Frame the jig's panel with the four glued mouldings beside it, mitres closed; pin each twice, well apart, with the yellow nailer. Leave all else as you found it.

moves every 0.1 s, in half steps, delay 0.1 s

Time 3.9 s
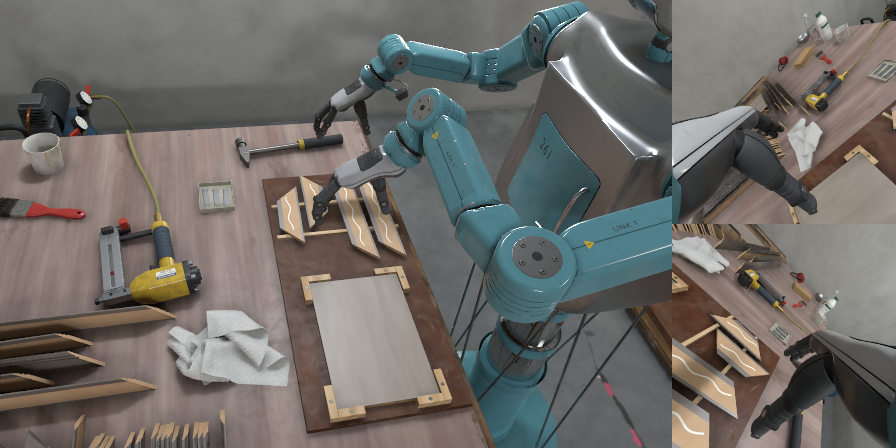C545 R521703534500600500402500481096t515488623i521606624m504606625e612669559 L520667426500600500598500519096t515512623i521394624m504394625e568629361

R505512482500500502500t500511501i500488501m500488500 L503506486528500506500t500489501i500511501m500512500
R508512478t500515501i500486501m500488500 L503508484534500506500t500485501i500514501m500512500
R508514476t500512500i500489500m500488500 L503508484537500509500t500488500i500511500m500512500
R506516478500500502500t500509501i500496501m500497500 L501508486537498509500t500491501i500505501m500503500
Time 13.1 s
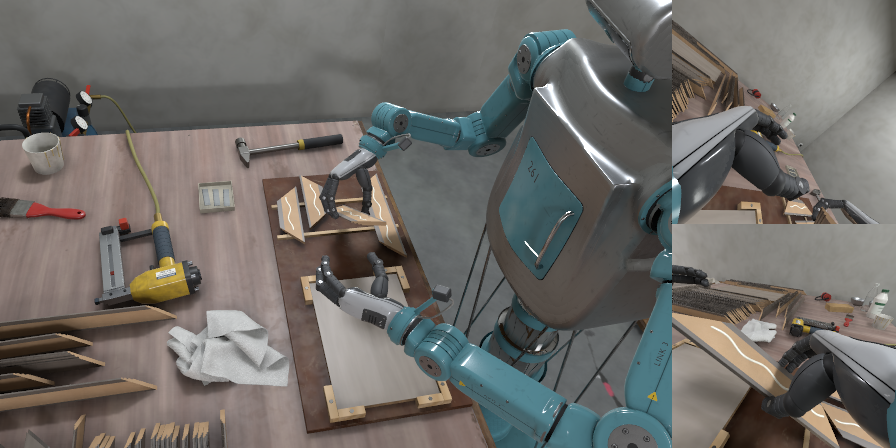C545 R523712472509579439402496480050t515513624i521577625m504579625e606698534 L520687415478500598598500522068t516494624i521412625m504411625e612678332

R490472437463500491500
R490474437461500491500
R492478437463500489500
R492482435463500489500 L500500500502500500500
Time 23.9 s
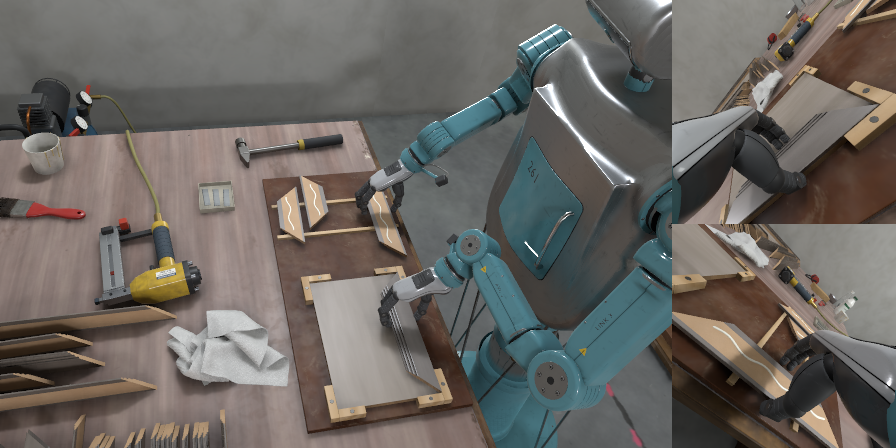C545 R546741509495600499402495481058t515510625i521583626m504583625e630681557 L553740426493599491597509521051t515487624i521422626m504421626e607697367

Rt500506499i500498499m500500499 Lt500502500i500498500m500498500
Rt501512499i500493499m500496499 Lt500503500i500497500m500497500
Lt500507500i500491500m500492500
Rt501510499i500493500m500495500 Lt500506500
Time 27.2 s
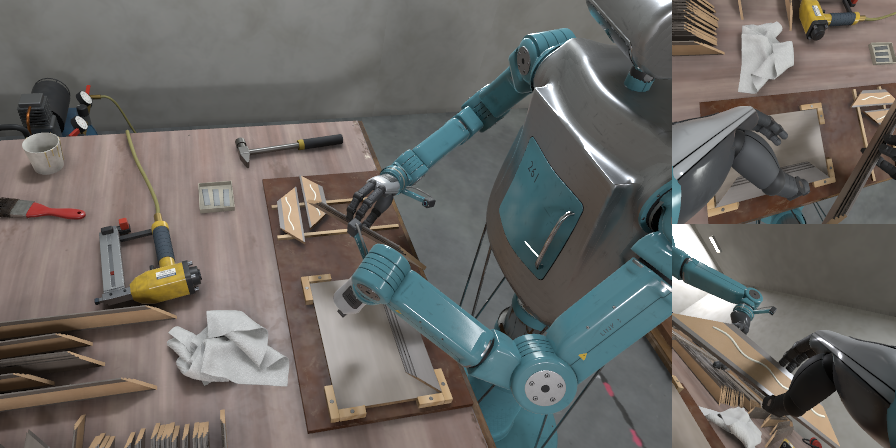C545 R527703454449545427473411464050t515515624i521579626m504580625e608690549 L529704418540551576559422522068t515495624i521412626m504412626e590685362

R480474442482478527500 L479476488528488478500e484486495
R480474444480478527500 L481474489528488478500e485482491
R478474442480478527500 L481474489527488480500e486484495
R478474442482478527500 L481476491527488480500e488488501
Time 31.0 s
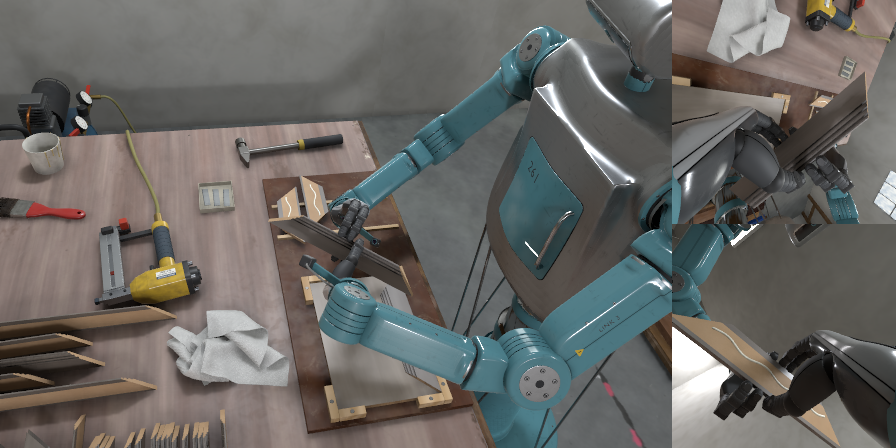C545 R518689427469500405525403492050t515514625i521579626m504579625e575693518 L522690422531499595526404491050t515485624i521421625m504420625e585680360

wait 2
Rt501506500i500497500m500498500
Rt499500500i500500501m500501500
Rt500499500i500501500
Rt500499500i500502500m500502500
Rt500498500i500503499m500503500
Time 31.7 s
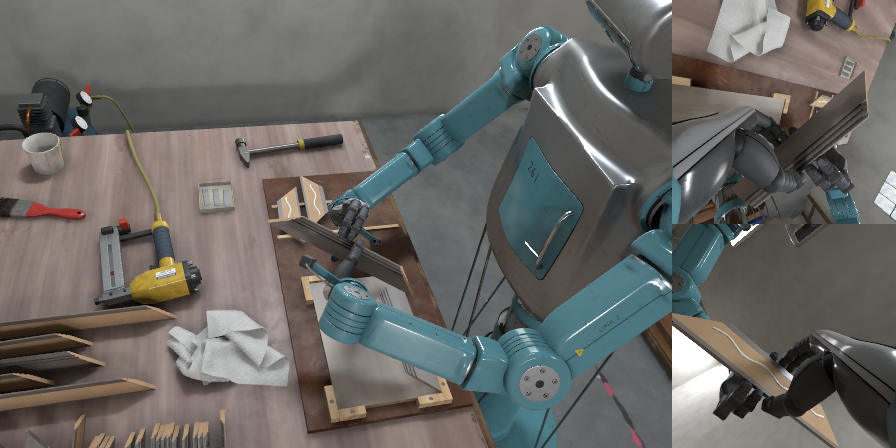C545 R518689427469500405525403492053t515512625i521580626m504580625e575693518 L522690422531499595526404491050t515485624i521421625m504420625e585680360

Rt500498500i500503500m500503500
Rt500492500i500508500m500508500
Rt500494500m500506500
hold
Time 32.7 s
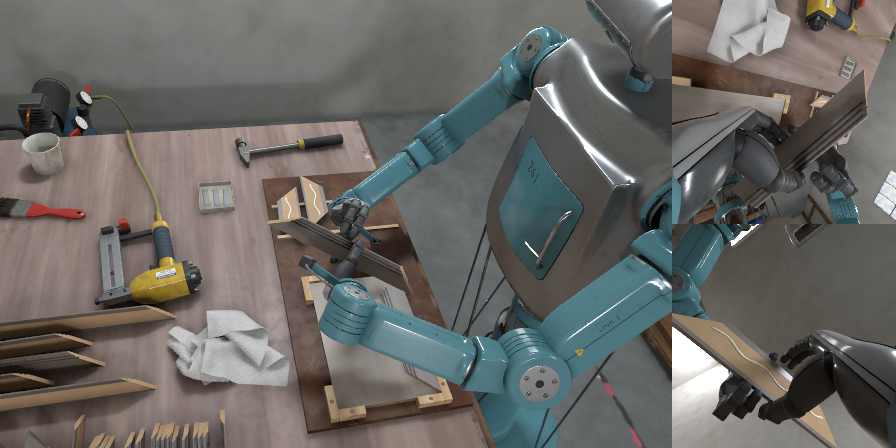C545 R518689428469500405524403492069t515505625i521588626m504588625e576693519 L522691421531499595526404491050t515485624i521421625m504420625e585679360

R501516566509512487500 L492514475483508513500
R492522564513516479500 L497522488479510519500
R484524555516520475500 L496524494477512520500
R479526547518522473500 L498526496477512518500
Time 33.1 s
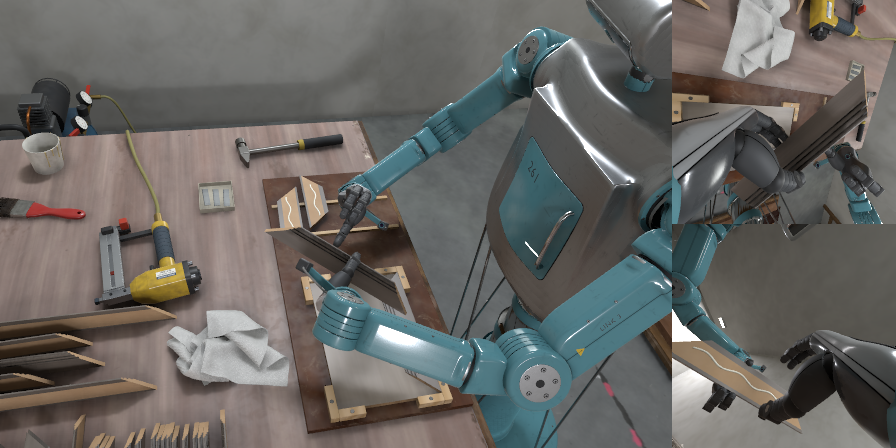C545 R518692441462509408515402484069t515505625i521589626m504588625e583693532 L520694415536511593533406499050t515485624i521421625m504420625e583676358

R479528543518520473500 L498524498477512518500t500487499m500505499
R479528543518520473500 L498524496477512520500
R479528543518522473500 L498524498477512520500
R479526545518522475500 L498524498477512518500
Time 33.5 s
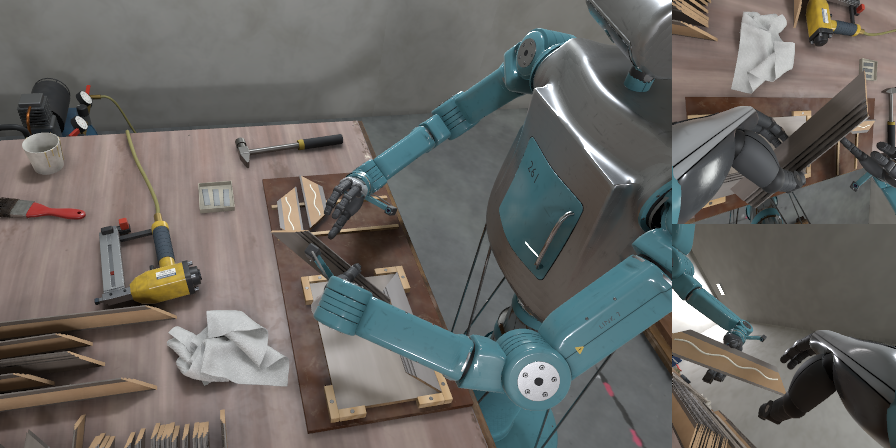C545 R514699450453529417492405471069t515505625i521589626m504588625e589690541 L520700414541532586547412511050t515485624i521421625m504420625e582675357

R479526543516520475500 L498522498477512518500
R477526543516520473500 L500524498477512518500
R477528543518522473500 L500526498477512518500
R477526543518522475500 L500526498477512518500
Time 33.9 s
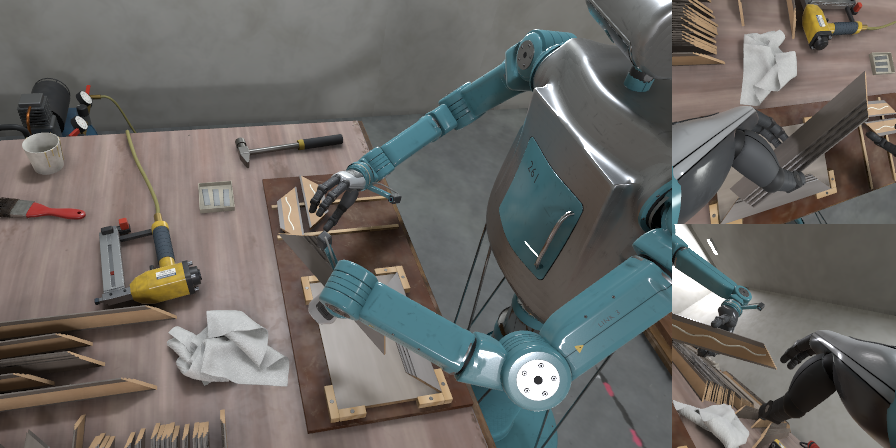C545 R509705460449548429469412463069t515505625i521589626m504588625e593687548 L520706413542552575560422520050t515485624i521421625m504420625e582675357

R477526541518520475500 L500524498477512520500
R477526541518520473500 L500524498477512520500
R477528543518522473500 L500526498477512518500
R477528543518522473500 L500526498479512519500
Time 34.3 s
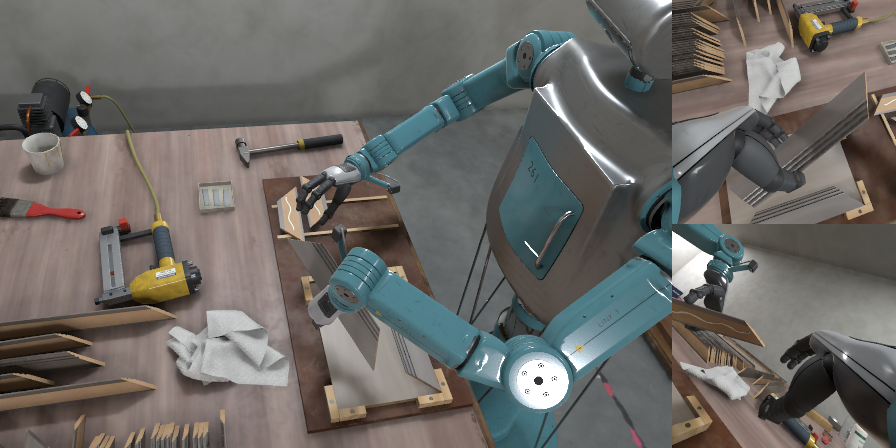C545 R504711470450566444447425459069t515505625i521589626m504588625e594684552 L520712412539569561572436526050t515485624i521421625m504420625e583675356

R475528542518520473500 L502524500479512519500
R475526540518520475500 L502524500477512518500
R475528540518520475500 L500526498477512518500
R475528540518520473500 L502526498477512518500
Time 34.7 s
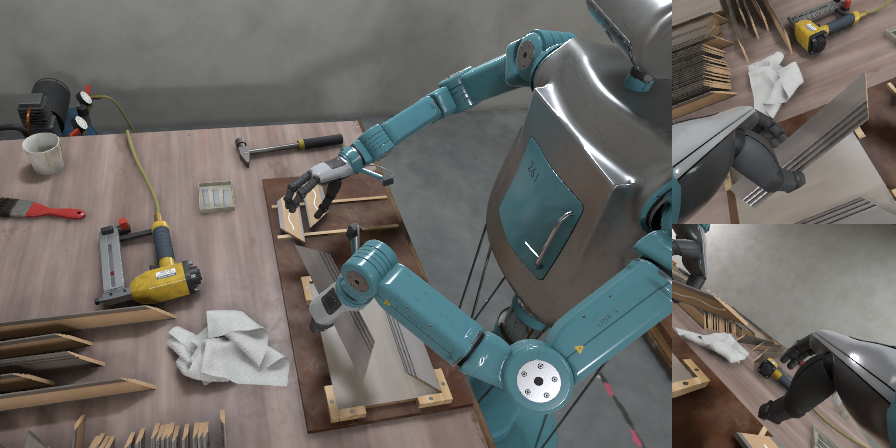C545 R500718479457581461428443461069t515505625i521589626m504588625e592681554 L519718411533583545583451528050t515485624i521421625m504420625e584677356

R473528540518522473500 L502526498477512518500
R473528540518522473500 L502528500477512520500
R475528540518520473500 L502528500479512521500
R475528542518520473500 L502530498479512519500
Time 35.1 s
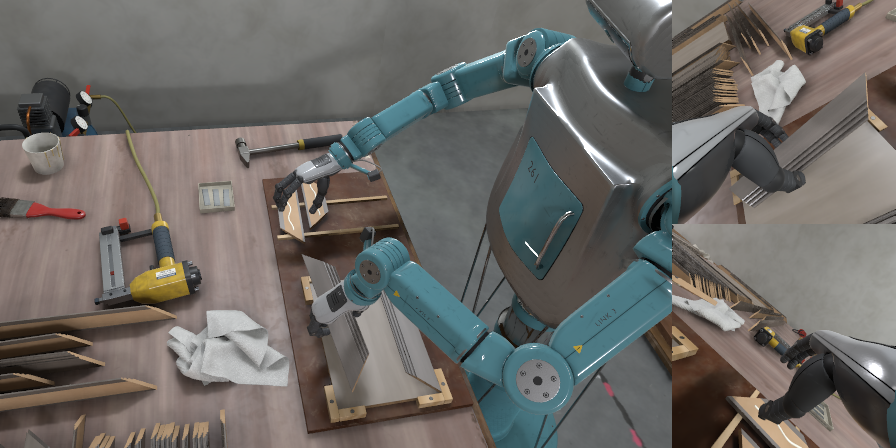C545 R495724489469592477413463467069t515505625i521589626m504588625e586678554 L519724411524593527591469527050t515485624i521421625m504420625e586678356

R473530542518520475500 L502532498477512518500
R475528536518518477500 L502532500479510517500e504506502
R480522531515516479500 L502530500483508515500
R484518525511512483500 L500522498485508513500
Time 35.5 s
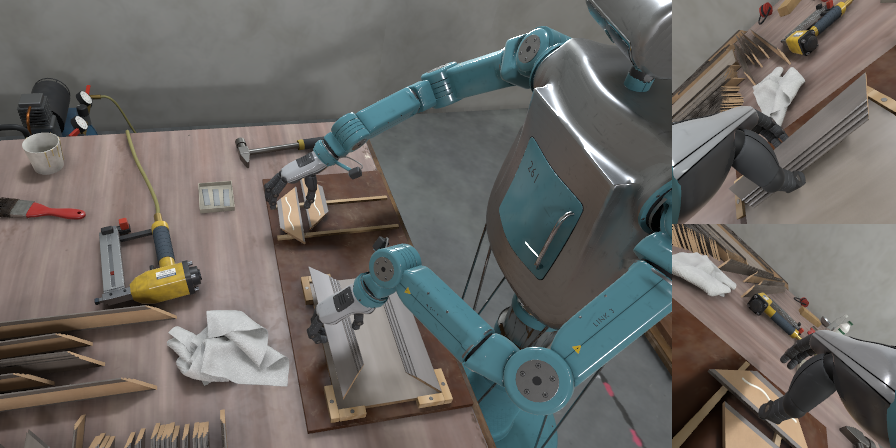C545 R490731498485599492404483477069t515505625i521589626m504588625e579677551 L519731410512599511596485523050t515485624i521421625m504420625e588680356

R489512519509510489500 L502518500489506509500
R493508512504506494500 L500510502
R498502504502502498500 L500504500498500502500
hold
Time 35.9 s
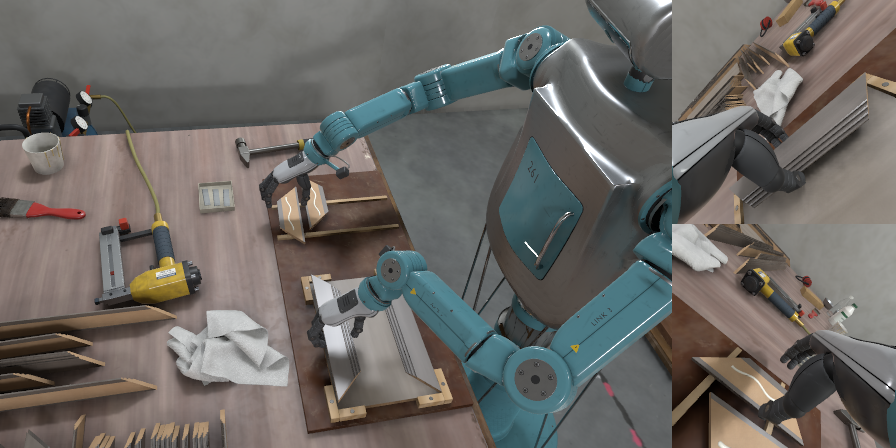C545 R488734503494600499402494484069t515505625i521589626m504588625e575677548 L519735409506600503598494520050t515485624i521421625m504420625e589681357

hold
hold
hold
R502512502500502500500t500503500i500497500m500497500 L502508498500500498500
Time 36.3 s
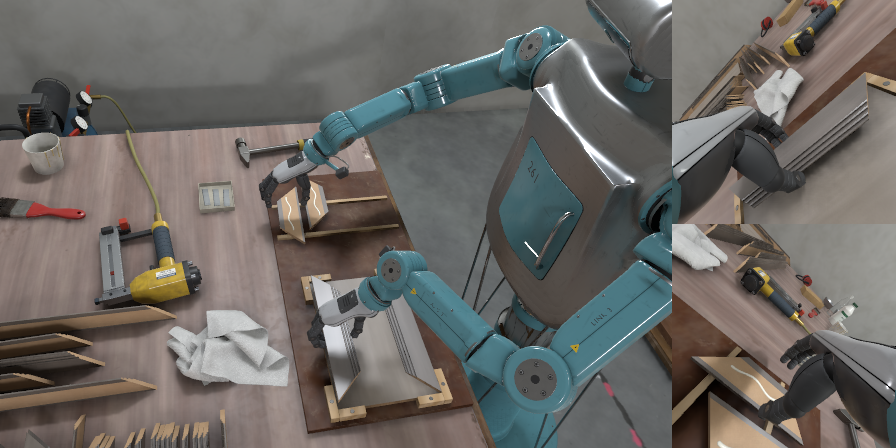C545 R488734503494600499402494484069t515505625i521589626m504588625e575677548 L519735409505600502598494520050t515485624i521421625m504420625e589681357

R504522504 L504516496498498498500
R504528502 L504520498
R502526502t500502500i500500499 L502516500
R500522500t500500499i500500499 L500510502
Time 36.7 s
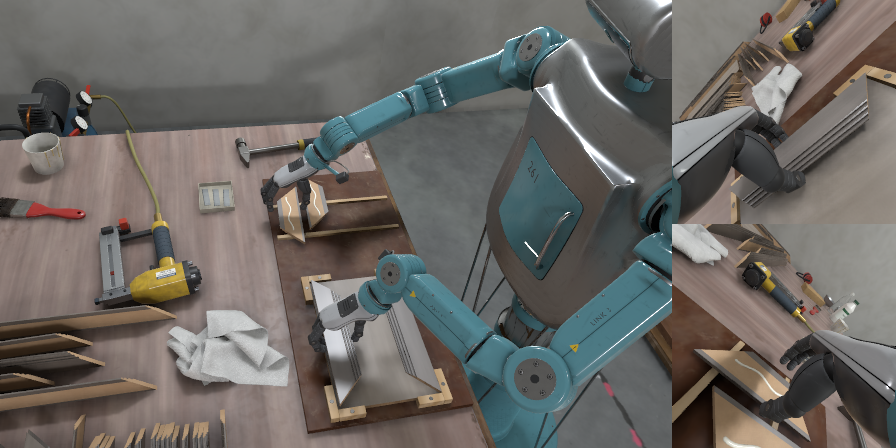C545 R489738503494600499401494485064t515507625i521586626m504586625e575678547 L520738409506600501598493521050t515485624i521421625m504420625e589682357

R500516500t500501500m500499500 L498506504
R500510500t501506500i500496501m500497500 L498504504502500500500
Rt500501500i500499501m500500499 L498506500504500500500
Rm500501500 L498504498
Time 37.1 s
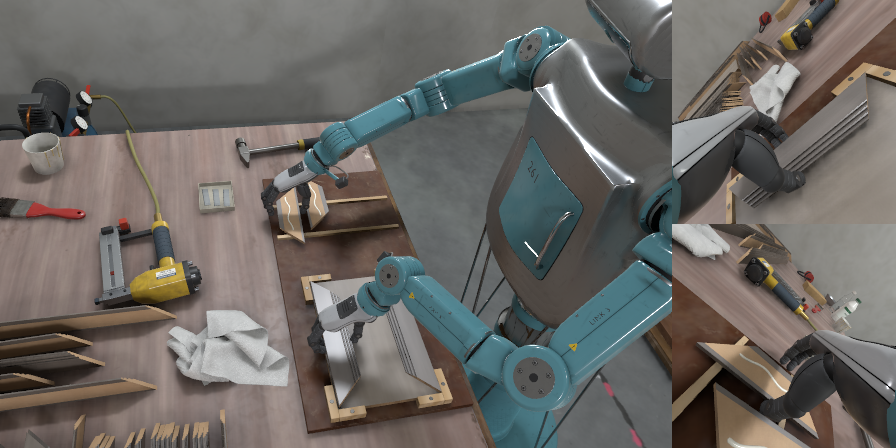C545 R489741503494600499401494484060t515510625i521584625m504584625e576679546 L520740409506600502598493521050t515485624i521421625m504420625e589683358

L498504498502500500500
R500500500 L498502498
L498502498
L498500498
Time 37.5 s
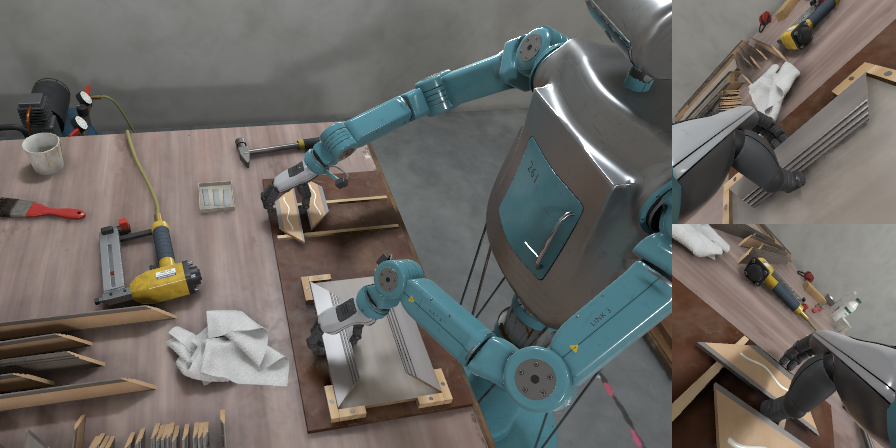C545 R489741503494600499401494484062t515509624i521585626m504586625e576679546 L519740409506600503598493521050t515485624i521421625m504420625e590683358

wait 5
L498500498
hold
hold
hold
Rt500505500i500498500m500495500 Lt500492499i500504500m500503499
Ri500492500 Lt500499500i500501500m500501500
Rt500505500i500491500m500495500 Lt500501500i500499500m500499500
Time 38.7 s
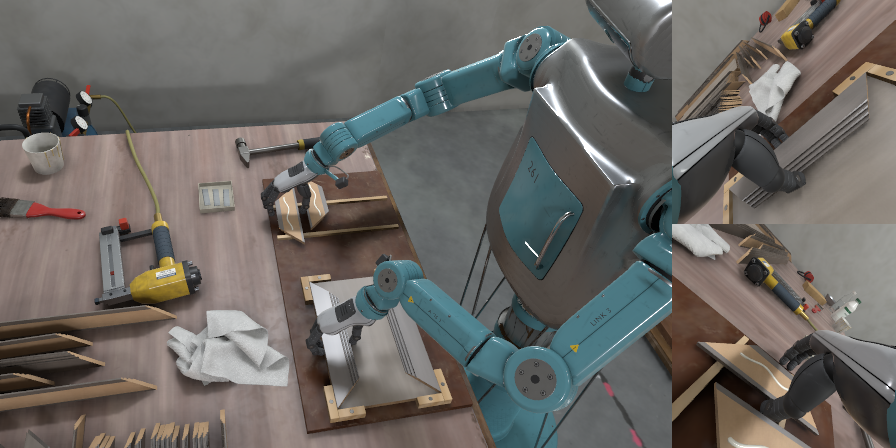C545 R489741503494600499401494484061t515509624i521584626m504585625e576679546 L519740409506600503598493521050t515486625i521421625m504421625e590683358

Rt500504500i500496500m500495500 Lt500501500i500498500m500498500
Rt501500500i500499499m500498500 Lt500502500i500498500m500497500
Rt500504500i500497499 Lt500502500i500497500m500497500
Rt501509499i500494499m500499499 Lt500507500i500493500m500493500
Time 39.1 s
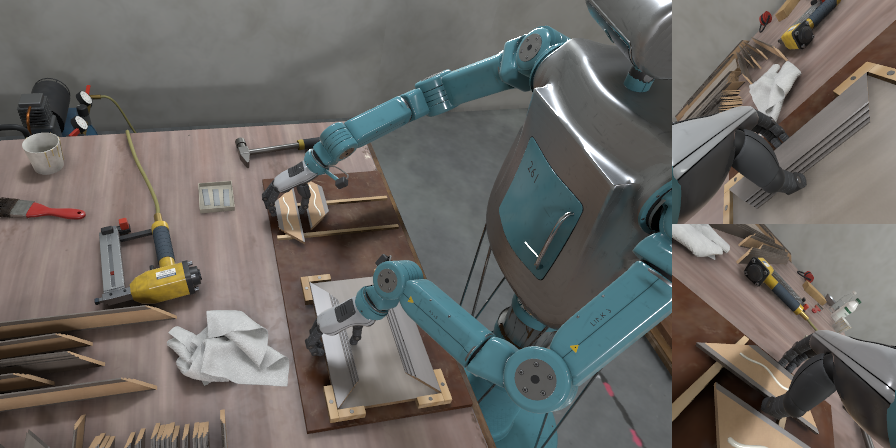C545 R489741503494600499401494485052t515512624i521579626m504580626e576679546 L519740408506600503598493521054t515487625i521419625m504419625e590683358

Rt500512499i500493499m500498499 Lt500507500
Rm500497499 Li500495500
Ri500492499m500496499
Rt501511499
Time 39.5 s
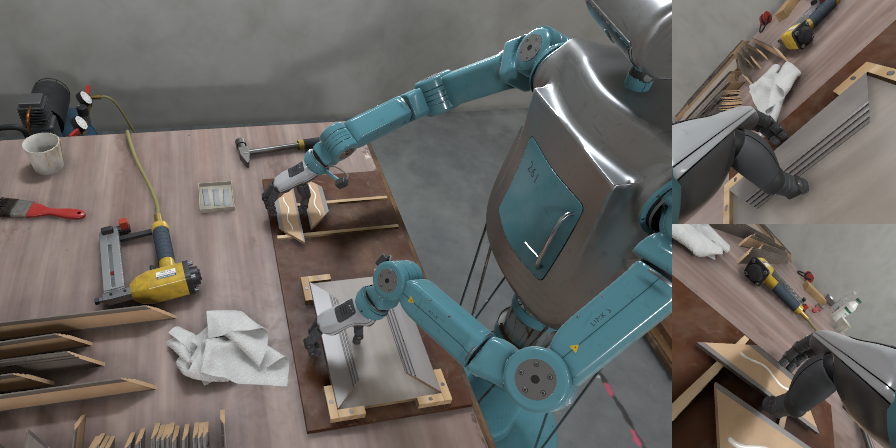C545 R489741503494600499401494485050t515514624i521578625m504580625e576679546 L519740408506600503598493521067t515494625i521412625m504412625e590683358

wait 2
R500498500 L500496502
R500494500 L500490500
R500486500 L500480500
R500478500 L498472500
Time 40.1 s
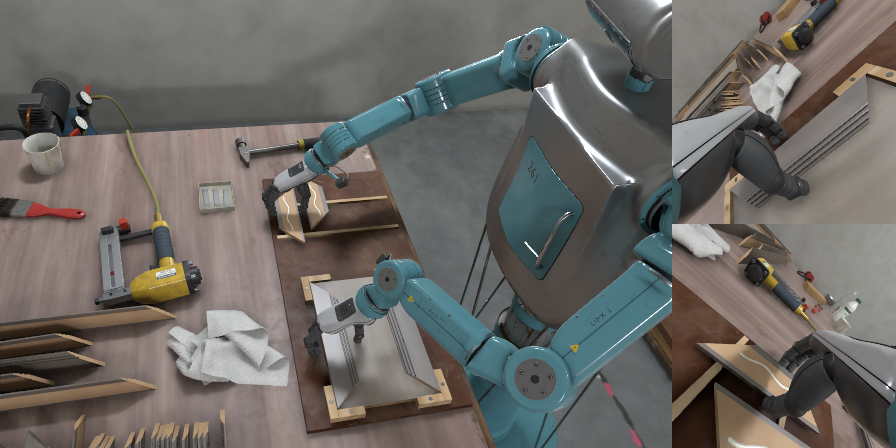C545 R489741503494600499401494484050t515514624i521578625m504579625e576679546 L519740409506600503598493521068t515495625i521412625m504412625e589683358

R502460496498500498500 L488464497504500500500
R505446488494500498500e495478520 L478460494512502501500
R512444471482502499500e499482518 L484458495524502504500
R521452451468504496500 L494458500532502504500
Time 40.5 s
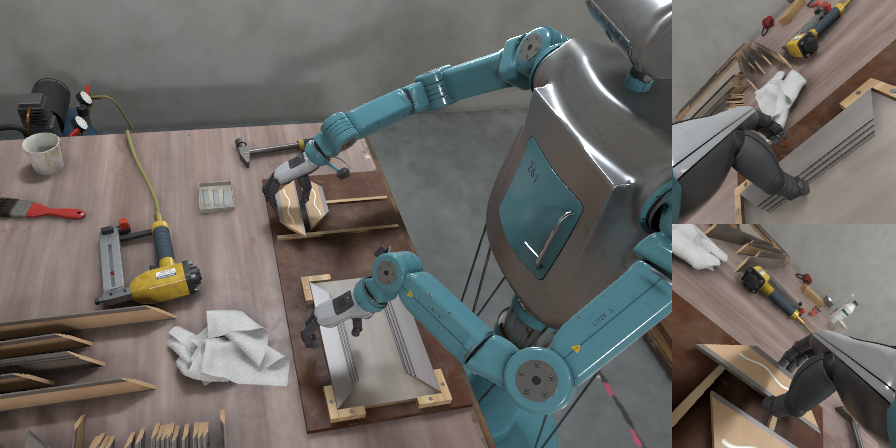C545 R489733502495600498401494485050t515514624i521578625m504579625e575676549 L516732408506600507598493520068t515495625i521412625m504412625e588681356

R526460442462504495500 L502458500536502506500e525492458
R524466440460502497500 L504458500538504507500
R524470440460502497500 L504460500538504505500
R526470442460502495500 L504462500538504505500
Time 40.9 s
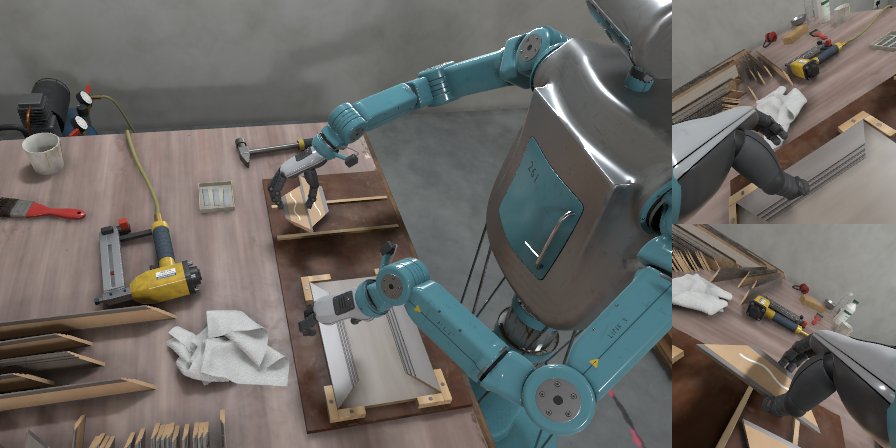C545 R494724490496596473401493489050t515514624i521578625m504579625e578676551 L516723409503595531598492516068t515495625i521412625m504412625e593679347

R526468442462502495500 L502462500538502507500
R526470440462504495500 L504462500538502507500
R526470440460504495500 L504462502538504505500
R526472440460502497500 L502462502538504505500
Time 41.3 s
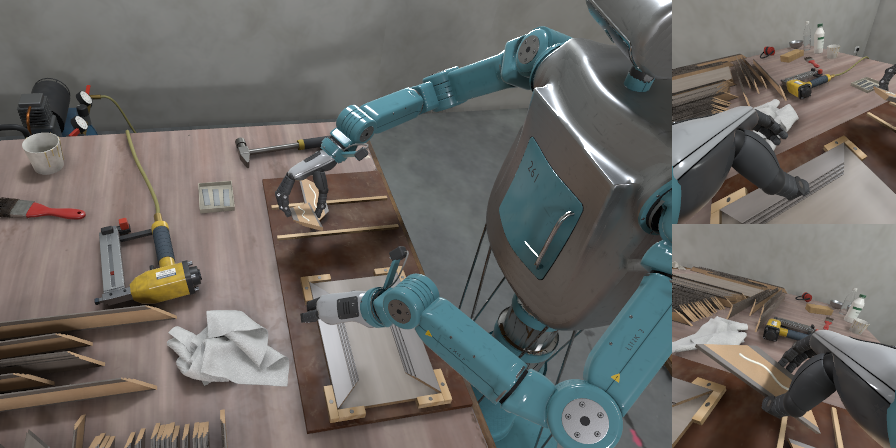C545 R499717476498585448401493493050t515514624i521578625m504579625e581680550 L517715410500583556599492512068t515495625i521412625m504412625e599679341

R526472440462502497500 L502462500538504505500
R526472438462504495500 L504462502538504507500
R526470438460504495500 L504464502538502507500
R526472440460502497500 L502462502538502505500
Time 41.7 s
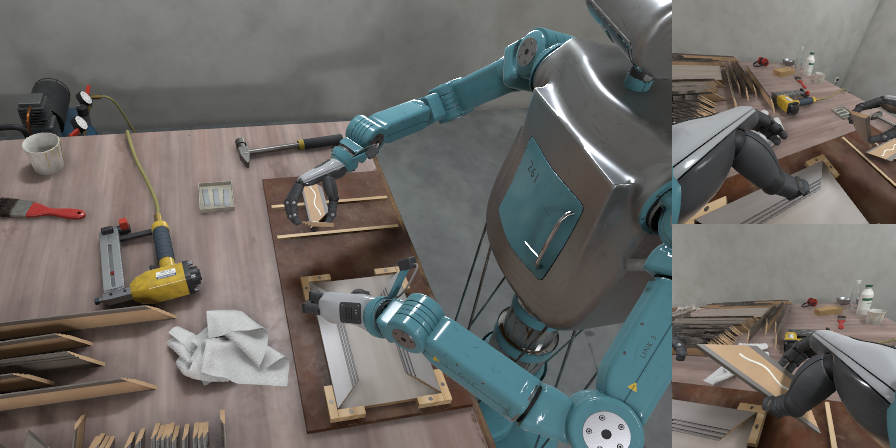C545 R504710462498567426400493497050t515514624i521578625m504579625e585685546 L517706412500565576600492506068t515495625i521412625m504412625e603679337

R526472440462502497500 L502464502538504505500
R526472438462504497500 L502464502538504505500
R527474436460504495500 L504464504538504505500
R527474436460502495500 L502462506538502507500
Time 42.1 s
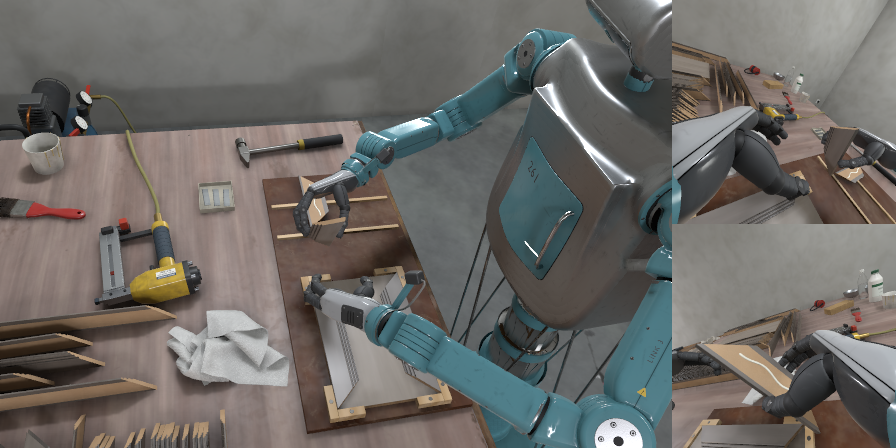C545 R510703448497544410400495501050t515514624i521578625m504579625e591693538 L518697412500542591600494502068t515495625i521412625m504412625e607680336

R524474438462502495500 L502464506538502507500
R524474438462504497500 L502466504538504505500e512532529
R524478444466504498500 L504470504534504504500e510528529
R519482453474502498500 L502474504528502504500
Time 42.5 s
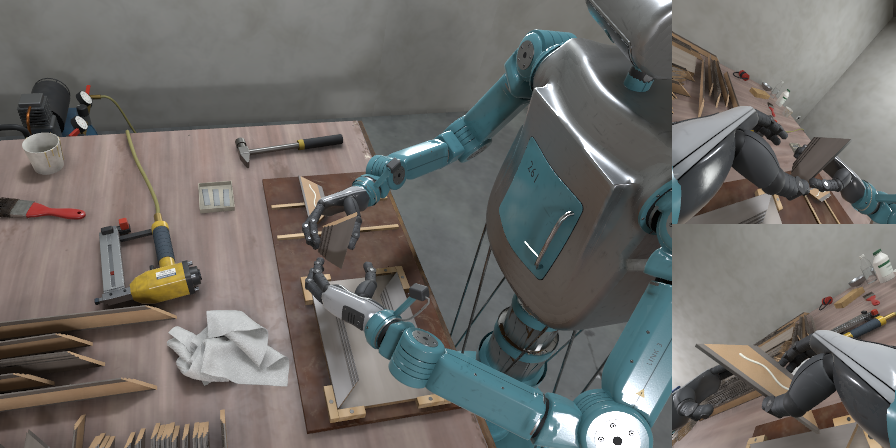C545 R515697434496517401400498504050t515514624i521578625m504579625e596699527 L518688414501516599600498499068t515495625i521412625m504412625e610686341

R514486467480502499500 L502480504520502503500
R510490479486500499500 L500488502514500503500
R505496488492500499500 L500494502
R500498496
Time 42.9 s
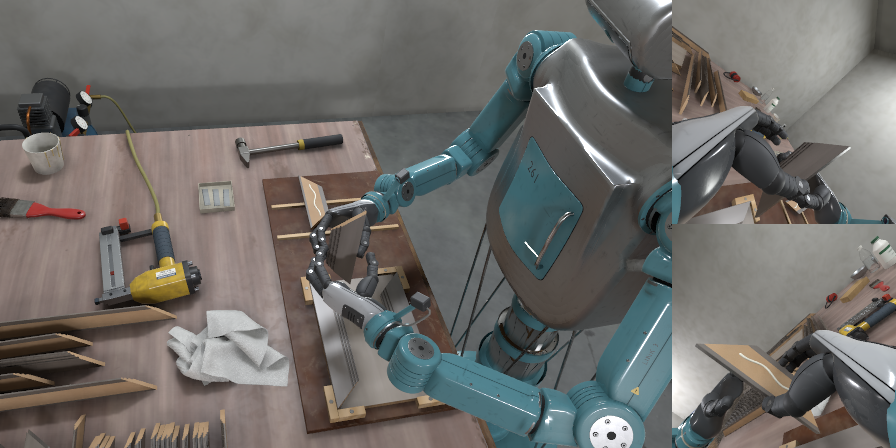C545 R518693427495501400400500505050t515514624i521578625m504579625e598702521 L518683414502501600600500498068t515495625i521412625m504412625e611690346

hold
hold
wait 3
L502500502
hold
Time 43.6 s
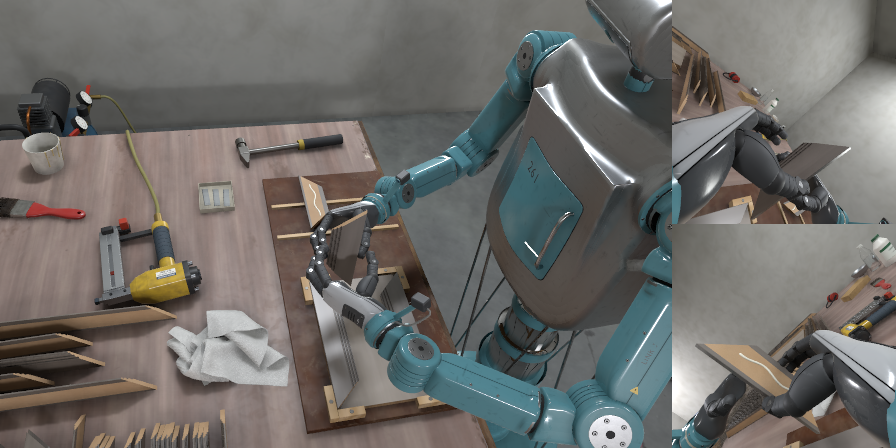C545 R518693426495500400400500505050t515514624i521578625m504579625e598702520 L518683415502500600600501498068t515495625i521412625m504412625e611690347

hold
hold
L497502512502502502500i500501500
L494504524504504506500t500496500i500504500m500502500
L496504532t500499500i500502500
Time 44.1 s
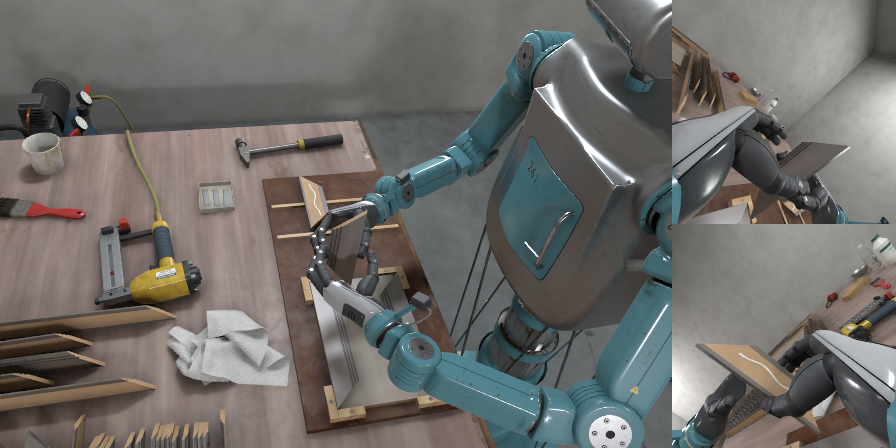C545 R518693426495500400400500505050t515514624i521578625m504579625e598702520 L519683416502499600600501498068t515495625i521412625m504412625e611691347

L500502532t500498500m500501500
L502500526t500494500i500504500m500503500
L501498516500500502500t500499500i500501500m500501500
L499500508t500496500i500503500m500502500
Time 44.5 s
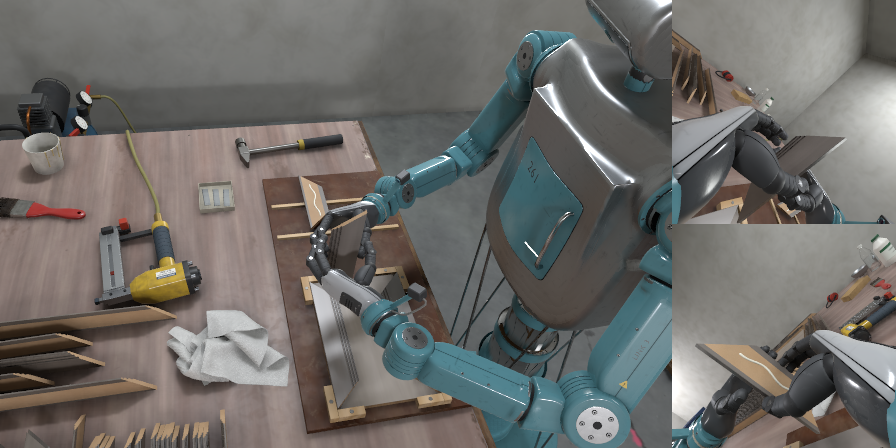C545 R518693426495500400400500505050t515514624i521578625m504579625e598702520 L518684422504498600600503496063t515492625i521415625m504414625e609692352

Lt500502500i500498500m500499500
hold
hold
Rt502511499i499492499m500497500 Lt500495500i500505500m500506500
Lt500490500i500507500m500511500
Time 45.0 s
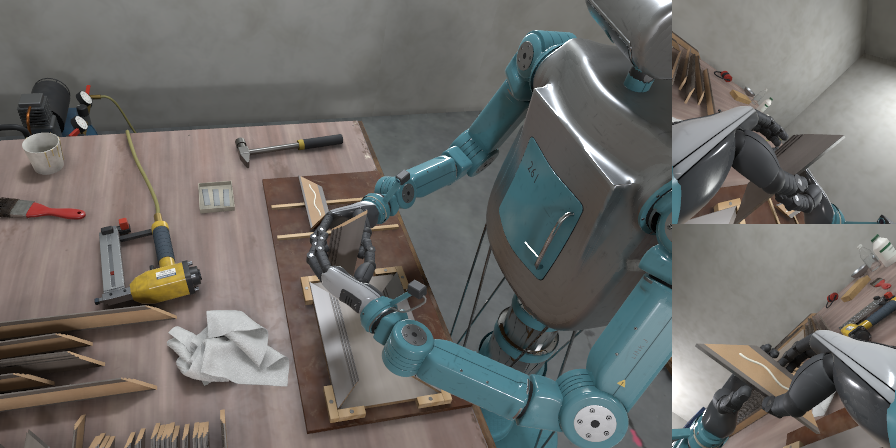C545 R518693426495500400400500505050t515514624i521578625m504579625e598702520 L518684423504498600600504496062t515492625i521415625m504414625e609693352

Lt500499500i500501500m500500501
Lt500496499i500503500m500501500
Lt501492499i500506500m500501500
Lt501487498i500510499m500505499
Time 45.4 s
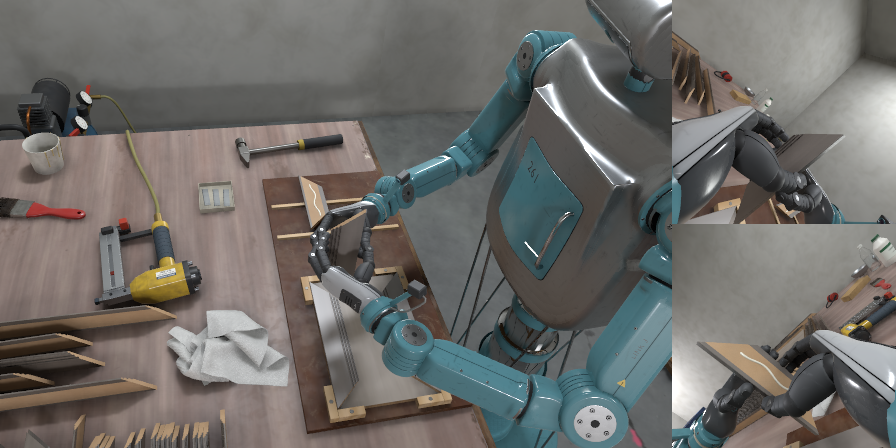C545 R518693426495500400400500505050t516513624i521578625m504579625e598702520 L518684423504498600600504496053t515487624i521419625m504418625e609693352

Lt501488499
Lt501487499i499510499m500505499
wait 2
Rt500509499i500494500m500498500 Li500510499
Rt500503500i500498500m500499500
Rt500499500i500501500m500501500
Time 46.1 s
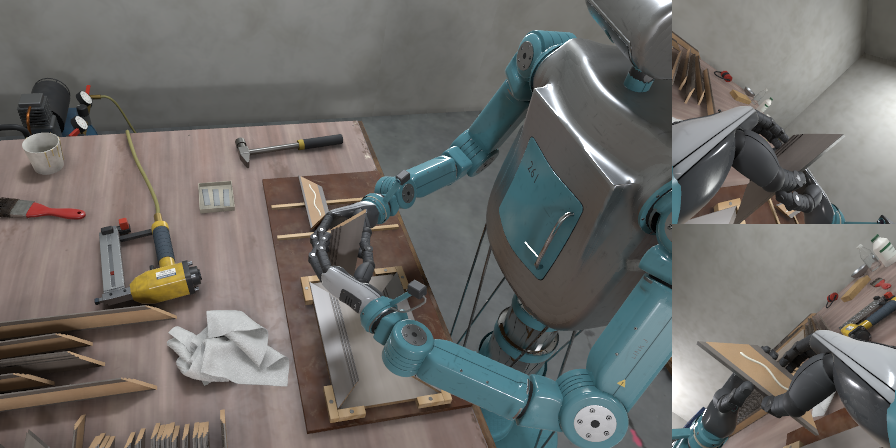C545 R518693426495500400400500505050t516513624i521578625m504579625e598702520 L518684423504498600600504496050t515485625i521421625m504420625e609693352

Rt500498500i500501500m500501500
Rt500498500i500502500m500502500
Rt500498500i500502500m500503500
Rt500495500i500506500m500506500
Rt500494500i500508500m500507500
hold
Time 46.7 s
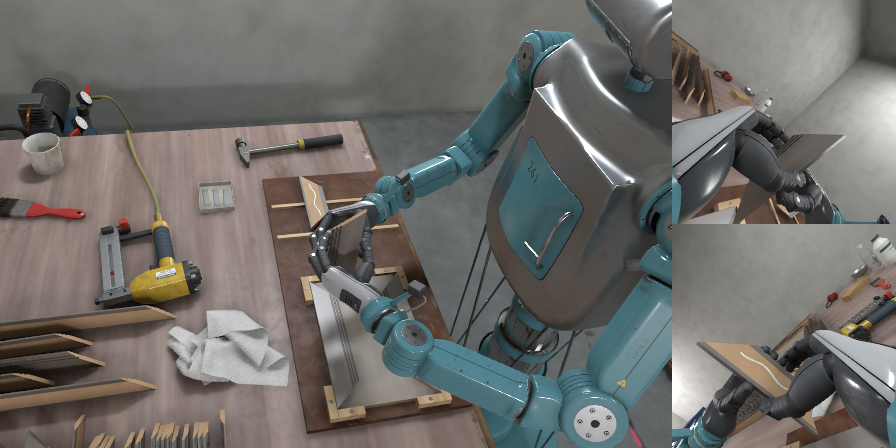C545 R518693426495500400400500505058t515510624i521581625m504583625e598702520 L518684423504498600600504496050t515485625i521421626m504420625e609693352

hold
Rt500499500
hold
R502500504 L500500496
R502500524 L502502476498502502500
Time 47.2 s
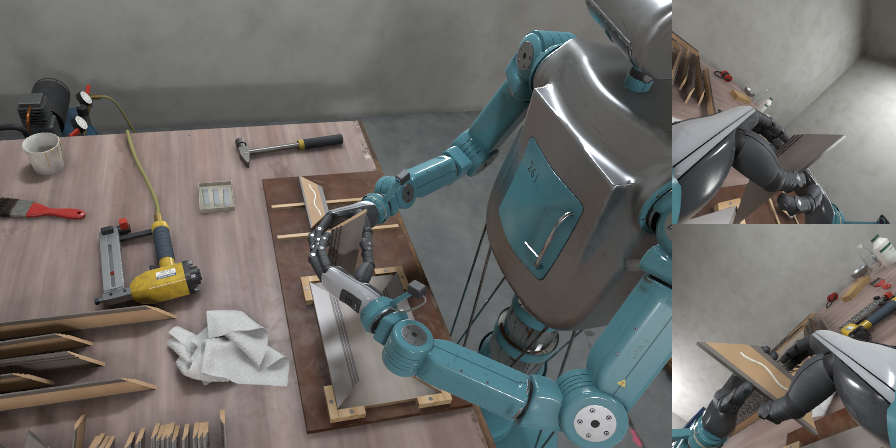C545 R518693426495500400400500505068t515505624i521588625m504588625e598702520 L518684423504498600600504496050t515485625i521421626m504420625e609693352

R501502548502500500500 L503508456494506504500
R497508566512498501500 L509518455485510511500
R493516576522498502500 L516526467479516519500
R491520574528496502500 L520528477474520522500t500486498
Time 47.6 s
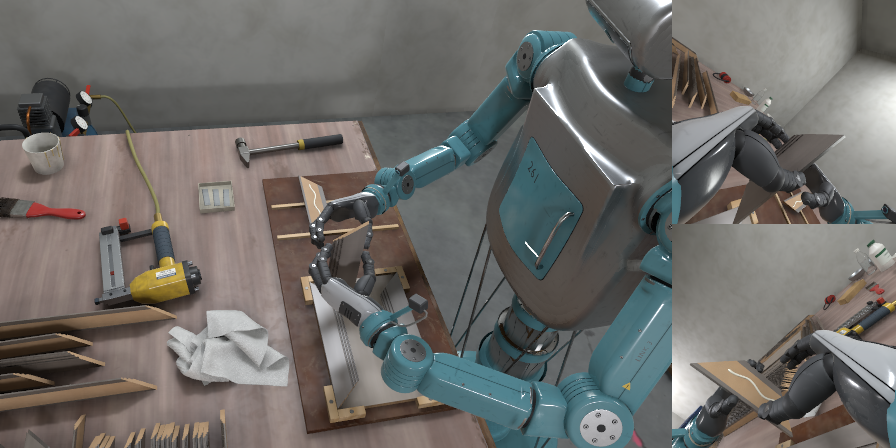C545 R518694435495504400400499505068t515505624i521588625m504588625e598699530 L519686416508504600599508492050t515485625i521421626m504420625e610691350

R489524565532496502500 L519530479474520522500
R488526559532496502500 L517530479474520522500
R488526557534496502500 L519532479472520522500
R488526557534496502500e478454553 L519530481472520522500
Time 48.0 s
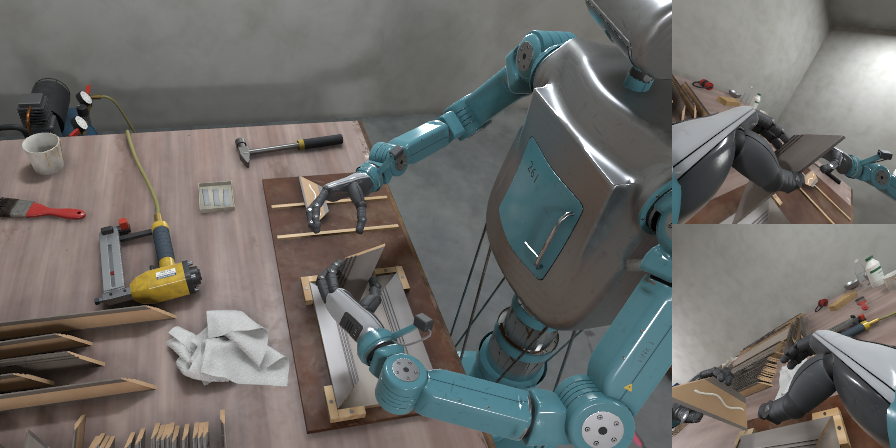C545 R516699449497525403400498502068t515505624i521588625m504588625e596691544 L524693411519524595595521476050t514485624i521421626m504420625e608689348

R488526557534496502500e479452549 L521530481474520522500
R488526557534496502500e483454543 L521530481474520522500
R490526557534496502500e488458535 L521530481472520522500
R490526557534496502500e488460531 L521530483472518522500
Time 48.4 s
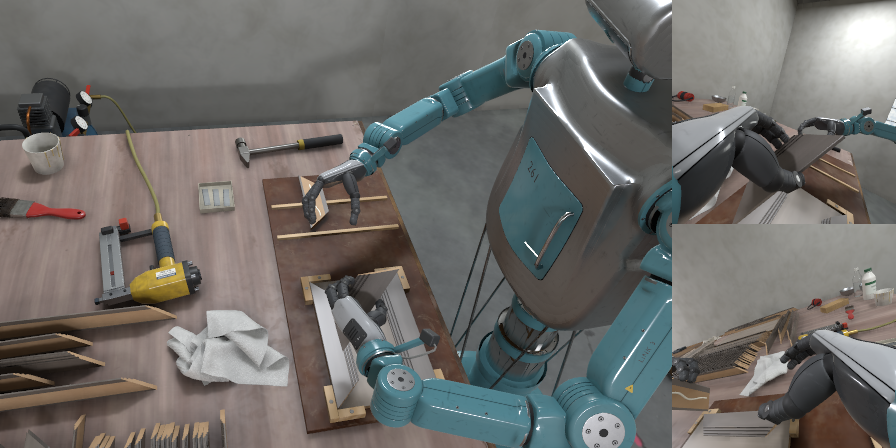C545 R514706462499548412400496499068t515505624i521588625m504588625e592682554 L528700406526545585586530458050t514485624i521421626m504420625e606687345

R488528557534496502500e488464527 L521532483474518522500
R488528557534496502500 L521532483474520522500
R488526555534496502500 L521530483473520520500
R488526555534496502500 L521530483472520522500
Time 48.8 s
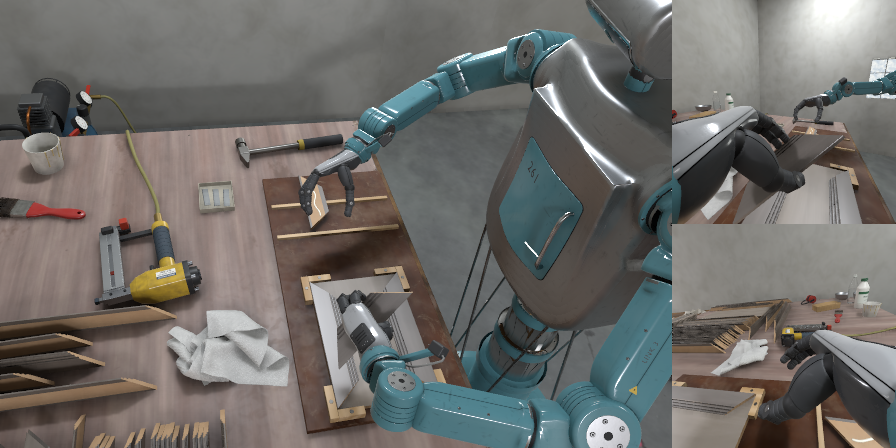C545 R512712475501568427400495495068t515505624i521588625m504588625e590674560 L533708402528565571573534441050t514485624i521421626m504420625e606685343

R488528555534496502500 L523530482472520522500t502486498
R488528555534496502500 L523532484475520520500
R490528555534496502500 L523532484474520522500
R488528555534496502500 L523532484474520522500
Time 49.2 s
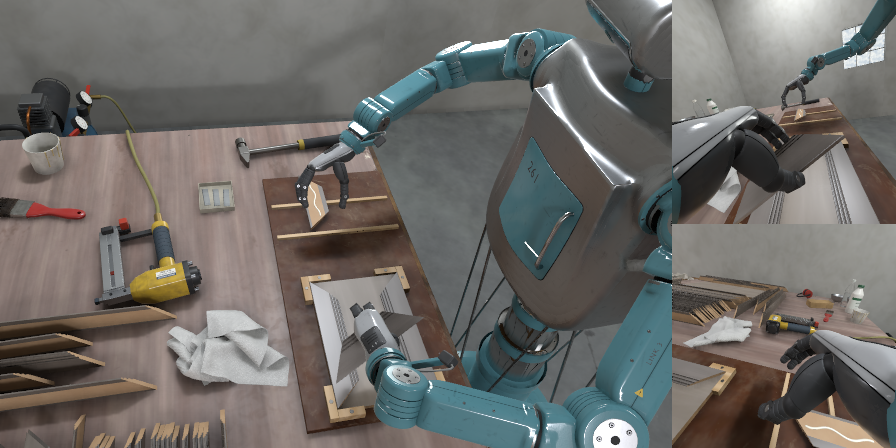C545 R510719487502584445400496491068t515505624i521588625m504588625e588669563 L537715398525581553558531425049t515485624i521421626m504420625e607683340

R488528555534496502500 L525532484472520522500
R488530555534496502500 L523532482472518522500e515488479
R488530555534496502500 L523534484474518522500
R490530555534496502500 L523536484474520522500
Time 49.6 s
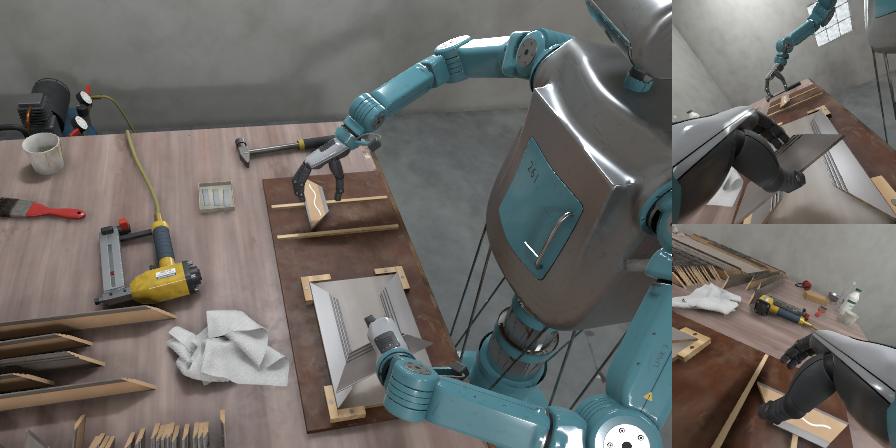C545 R508725500502595468401497487068t515505624i521588625m504588625e587666564 L542723394516593533542524412049t515485624i521421626m504420625e610681336

R490530553534496502500 L525540484475520520500
R491526547530496502500 L523538486477516518500
R491520537524498502500 L519534489481512515500
R494516528518498501500 L513524493487510511500
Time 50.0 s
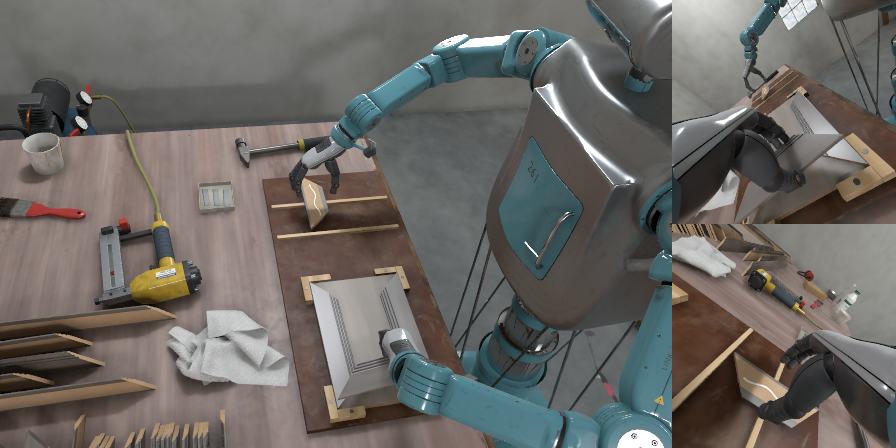C545 R506731512501600490401500484068t515505624i521588625m504588625e586666564 L547731389505599515527513404049t515485624i521421626m504420625e614681334

R497510518512498501500 L508518495491508507500
R497506510508500501500 L504508496
hold
R500500500
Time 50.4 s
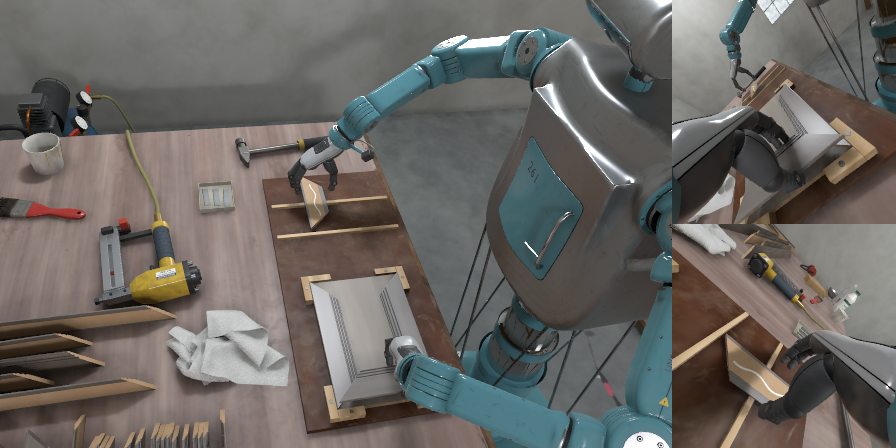C545 R505734517501600500401501483068t515505624i521588625m504588625e585666563 L548735388499600508520508402049t515485624i521421626m504420625e616681333

hold
hold
R500508502498496502500 L501510492496502500500
R500518502498494502500t500505500i500497500m500498500 L501518486492504499500
R500526502500496502500t500501500i500499500m500499500 L501518490490502499500
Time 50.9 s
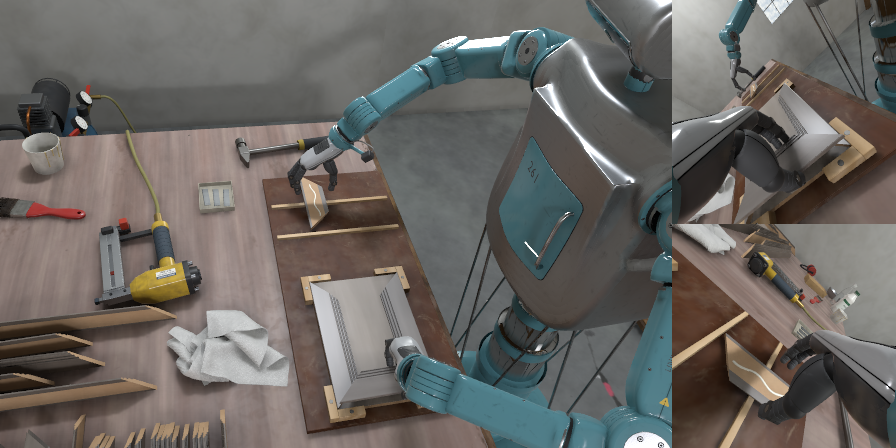C545 R505734517500600500402500482068t515505624i521588625m504588625e585666563 L548736387499600507520507402049t515485624i521421626m504420625e615681333

R502528500t500504500i500498500m500498500 L500516498492500499500
R502524498t500499500i500501500m500501500 L500512502
R500516498 L500506500498500500500
R500508500m500501500 L500502500
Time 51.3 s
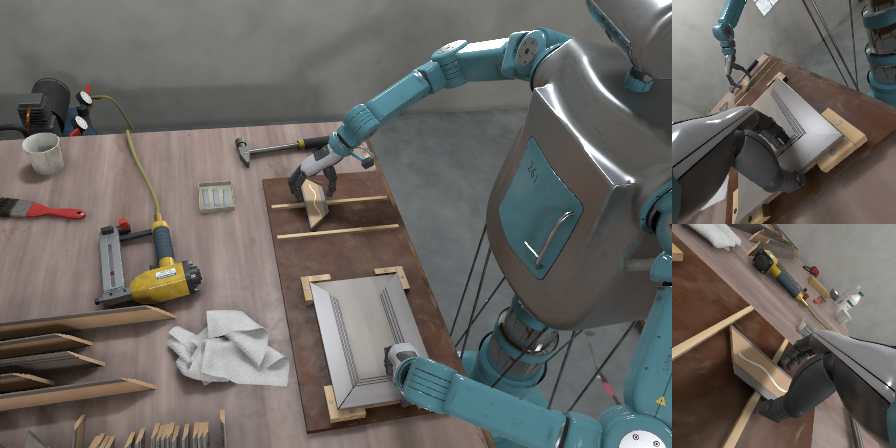C545 R505740517500600500402500480064t515508624i521586625m504587625e586669562 L548739386499600502519502402049t515485624i521421626m504420625e615681334

R500504500
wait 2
Rt500502500i500498500m500498500 Lt501489499i499508499m500503500
Rt500508500i500492500m500492500 Lt500496500i500503500m500501500
Rt500501500i500497500m500495500 Lt500501500i500499500m500499500
